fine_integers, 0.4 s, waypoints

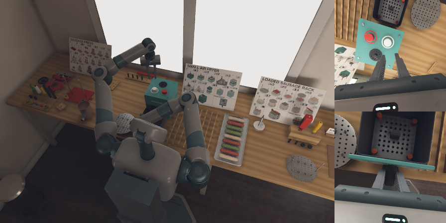R 376 196 57, 33 0 -94, 1 -100 0, 26. L 693 258 318, -1 0 -100, -43 90 0, 31. Base. Camera -394 -299 1446, 57 24 -78, 34 -94 -4
37640,19558,5679,30962,229,5310,2581,69320,25767,31777,6917,-30585,47,3053,0,0,0

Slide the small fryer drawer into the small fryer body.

41032,19541,5284,30824,223,6079,21,69316,25769,31781,6918,-30589,33,3053,-2,-3,0
